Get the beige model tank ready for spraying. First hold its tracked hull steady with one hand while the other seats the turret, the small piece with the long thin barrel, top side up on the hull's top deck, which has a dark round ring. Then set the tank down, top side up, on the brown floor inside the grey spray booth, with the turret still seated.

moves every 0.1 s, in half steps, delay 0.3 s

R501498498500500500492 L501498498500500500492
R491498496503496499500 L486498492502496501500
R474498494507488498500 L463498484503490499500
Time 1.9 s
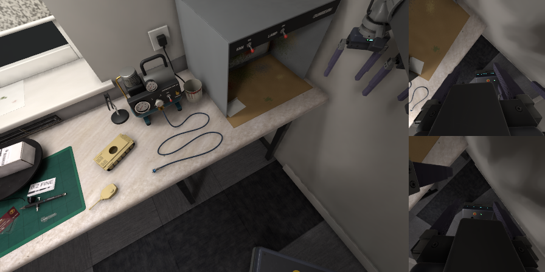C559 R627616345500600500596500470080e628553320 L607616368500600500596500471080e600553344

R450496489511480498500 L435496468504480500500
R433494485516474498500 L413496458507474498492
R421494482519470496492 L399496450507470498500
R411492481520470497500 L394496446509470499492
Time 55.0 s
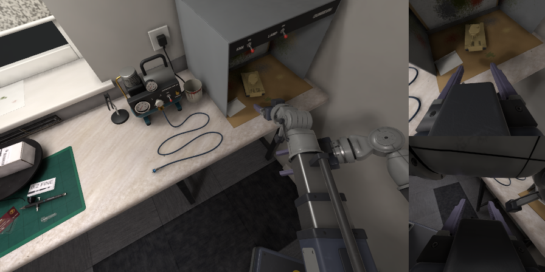C559 R550640305416554504504500600054e608606278 L551645368493562578600500510064e555606295

done
